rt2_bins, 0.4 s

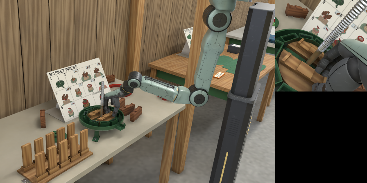R 528 176 95, 1 3 -100, 99 -15 0, 20, tips 19 35 148, 30 75 150, 8 74 150, -14 51 67. Base. Camera -248 1508 930, 39 -83 -41, -89 -45 8

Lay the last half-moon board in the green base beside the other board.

0 128 128 128 128 128 128 205 127 106 135 129 140 132 129 140 133 128 128 128 128 128 128
